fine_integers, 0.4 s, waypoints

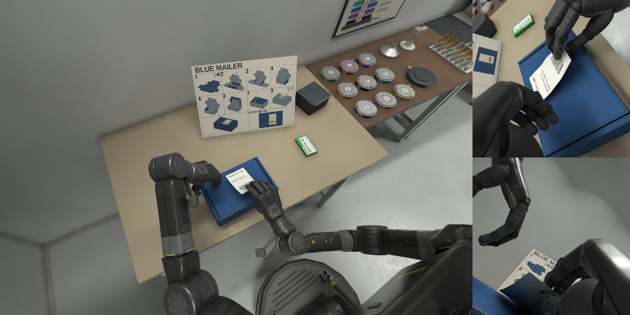R 512 66 118, 91 -2 -42, 42 0 91, 0, tips 16 43 123, 21 55 125, 4 53 125, -12 51 121, -27 52 109. L 577 196 145, 2 12 -99, 1 99 12, 40, tips 15 -19 124, 21 -74 125, 4 -74 126, -12 -75 122, -28 -76 109. Base. Camera 265 290 885, 42 -28 -86, -54 -84 1
51188,6608,11824,15309,15101,9565,0,1563,4327,12323,2103,5477,12477,414,5329,12460,-1198,5106,12080,-2742,5191,10919,57727,19607,14548,223,31209,1938,3982,1485,-1928,12412,2079,-7383,12527,398,-7437,12557,-1217,-7463,12152,-2780,-7648,10947,0,0,0

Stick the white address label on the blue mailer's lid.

50513,6632,9837,15309,15110,9555,41,1749,5253,11967,2054,4805,12211,441,4830,12210,-1264,5164,12097,-2748,5184,10919,58274,10234,12392,1060,31300,2137,4001,1497,-1904,12413,2076,-7389,12524,401,-7444,12554,-1214,-7470,12148,-2701,-7679,10941,1,-1,0
